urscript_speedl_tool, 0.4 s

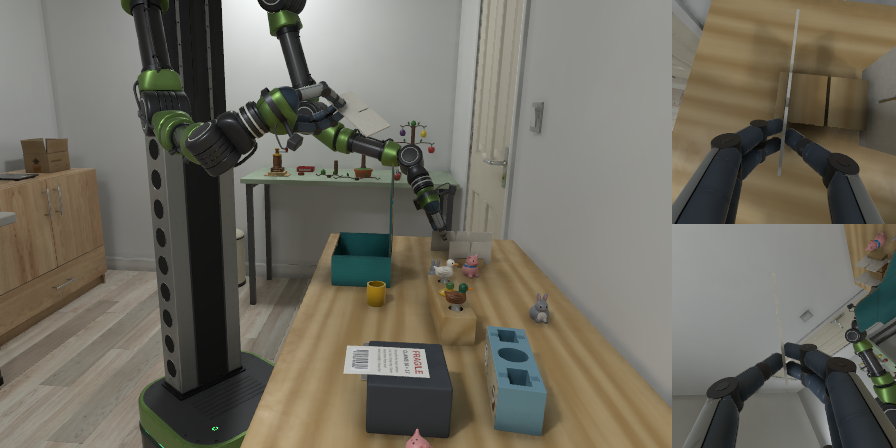R 1 4 905, 87 -7 49, -26 78 56, 0, tips 0 -8 145, 12 7 146, -12 7 146. L 315 364 1343, 42 90 8, 0 9 -100, 0, tips 0 7 145, 12 -8 147, -12 -8 146. Base. Camera 423, 0 24 97, 100 -1 0

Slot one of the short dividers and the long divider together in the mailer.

speedl(in_tool([0.011, 0.044, 0.011, -0.23, 0.11, -0.16]), a=5) # right
rq_move(255) # right
set_thumb([0.000, 0.000, 0.000]) # right
set_index([0.000, 0.000, 0.000]) # right
set_middle([0.000, 0.000, 0.000]) # right
speedl(in_tool([0.018, -0.005, -0.039, 0.00, 0.00, 0.00]), a=5) # left
rq_move(255) # left
set_thumb([0.000, -0.014, -0.008]) # left
set_index([0.000, 0.011, -0.005]) # left
set_middle([0.000, 0.011, -0.005]) # left
set_base([0.000, 0.000, 0.000])
